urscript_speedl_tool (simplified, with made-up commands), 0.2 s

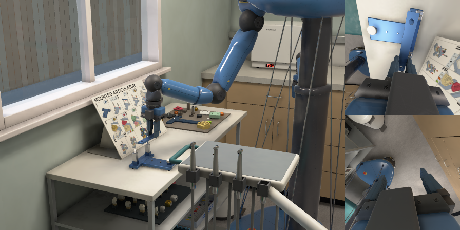R 771 680 2658, 0 100 0, 82 0 57, 94. L -89 644 1849, -3 100 0, -88 -2 47, 22. Base. Camera 1563, 0 29 96, 100 1 0

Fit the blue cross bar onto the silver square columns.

right: speedl(in_tool([0.000, 0.000, 0.000, 0.00, 0.00, 0.00]), a=5)
right: rq_move(0)
left: speedl(in_tool([0.072, 0.018, -0.001, 0.06, -0.09, -0.14]), a=5)
left: rq_move(221)
set_base([0.000, 0.000, 0.00])
